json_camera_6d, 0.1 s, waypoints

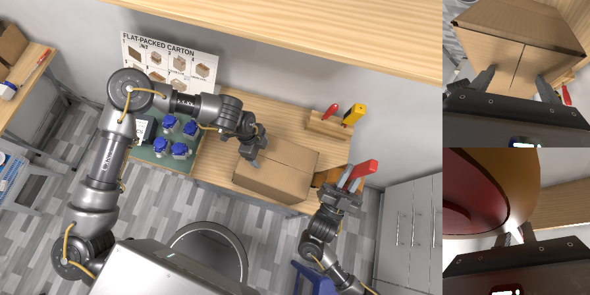R 387 66 711, 34 -89 -30, -93 -37 6, 22. L 141 22 870, 42 45 78, 38 -88 30, 85. Base. Camera 1046, 1 -33 -94
{"right": {"position": [0.387, 0.066, 0.711], "rotation": [0.166, -0.258, 0.952, -0.927, -0.369, 0.062], "gripper": 0.022}, "left": {"position": [0.141, 0.022, 0.870], "rotation": [-0.824, -0.165, 0.543, 0.376, -0.875, 0.305], "gripper": 0.085}, "base": [0.000, 0.000, 0.000]}

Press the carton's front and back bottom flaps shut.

{"right": {"position": [0.379, 0.062, 0.713], "rotation": [0.136, -0.274, 0.952, -0.924, -0.381, 0.022], "gripper": 0.000}, "left": {"position": [0.140, 0.024, 0.876], "rotation": [-0.831, -0.157, 0.534, 0.370, -0.873, 0.319], "gripper": 0.086}, "base": [0.000, 0.000, 0.000]}
